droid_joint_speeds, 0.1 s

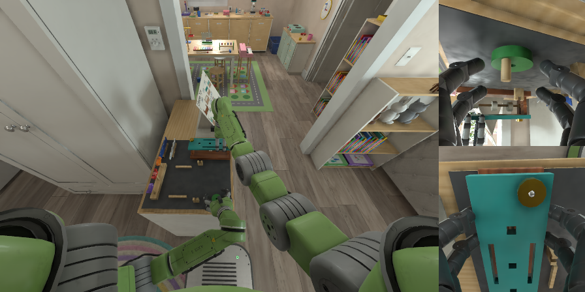R joints -20 44 22 35 136 125 -24, 646 -2 103, 0 2 -100, -100 0 0, 73, tips 18 -45 147, 18 44 146, -18 44 146, -18 -45 146. L joints -65 -30 32 102 -5 -119 27, 367 17 43, 66 25 -70, -34 94 1, 61, tips 18 38 146, 18 -39 147, -18 -39 147, -18 39 146. Torso joints 726. Base. Camera 121 -9 747, 62 2 -78, 2 -100 -1

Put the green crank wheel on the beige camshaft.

[0.00, 0.00, 0.00, 0.00, 0.00, 0.00, 0.00, 0.54, 0.000, 0.000, 0.000, 0.000, 0.000, 0.000, 0.000, 0.000, 0.000, 0.000, 0.000, 0.000, 0.04, -0.01, -0.01, 0.01, 0.00, 0.05, -0.01, 0.52, 0.000, 0.000, 0.000, 0.000, 0.000, 0.000, 0.000, 0.000, 0.000, 0.000, 0.000, 0.000, 0.000, 0.000, 0.000, 0.00]
